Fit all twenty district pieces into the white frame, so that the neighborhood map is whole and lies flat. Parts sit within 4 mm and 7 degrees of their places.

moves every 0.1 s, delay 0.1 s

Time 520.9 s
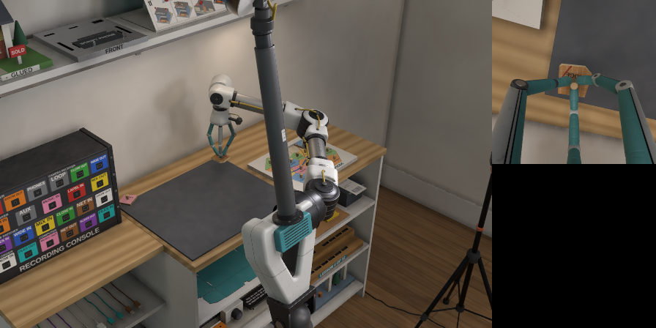C532 R481818770498600501414499450008t500490699i509505699m490506699e565767734

R574498532501501501500
R574499532e548507491
R575499533i489495496m510493496e545506489
R575500533e541505488
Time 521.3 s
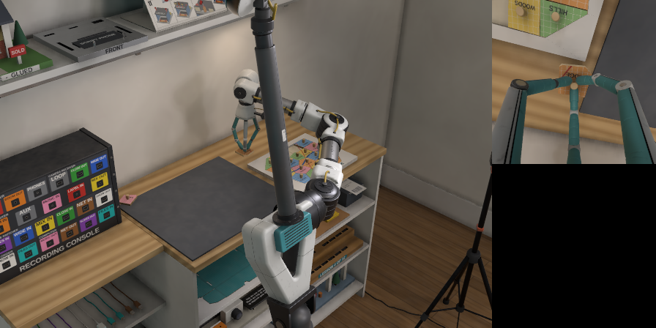C532 R505817781497600502413498450008t500490699i509505699m491506699e582770732

R575501533501501500500
R574502533501501501500
R573502532
R569502529
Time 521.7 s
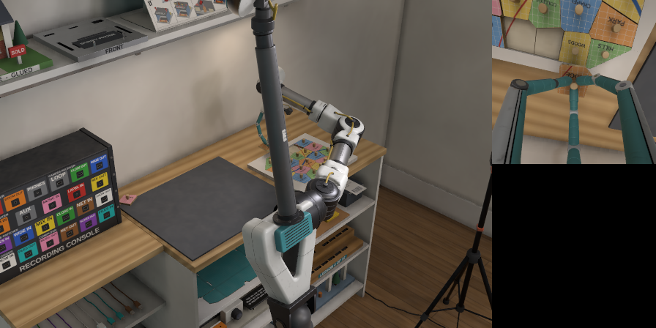C532 R529818793496600502413497451008t500490699i508505699m490505699e595771728

R561503526501501500500
R547504520
R533504513501500500500
R518503506501500500500
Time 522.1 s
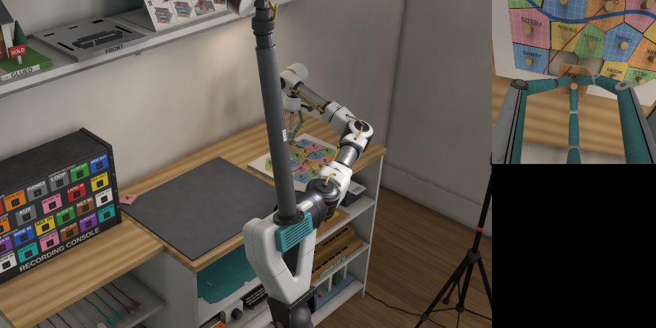C532 R549819802495600503413497452008t500490699i508505699m490505699e602773726

R509501502
hold
hold
hold
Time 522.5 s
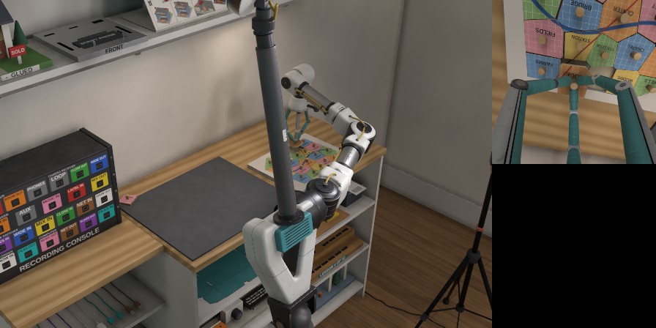C532 R553820804494600503413497451008t500490699i508505699m490505699e603774725

hold
R500505497501500501500
R500511497501500503500i490495496m511494496
R501514497
R500513497500500502500
